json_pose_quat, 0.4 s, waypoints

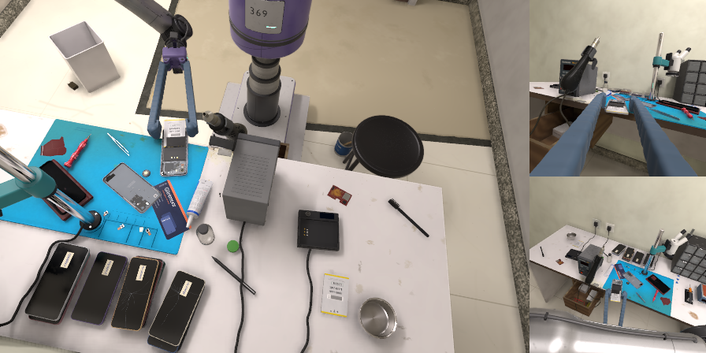R 546 -194 31, 96 27 -1, 27 -96 1, 78. Camera 1032 126 815, -44 -3 -90, -17 98 5
{"arm": {"position": [0.546, -0.194, 0.031], "rotation": [0.095, -0.703, -0.099, -0.698], "gripper": 0.078}}

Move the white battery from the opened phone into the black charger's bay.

{"arm": {"position": [0.547, -0.194, 0.033], "rotation": [0.101, -0.702, -0.105, -0.697]}}
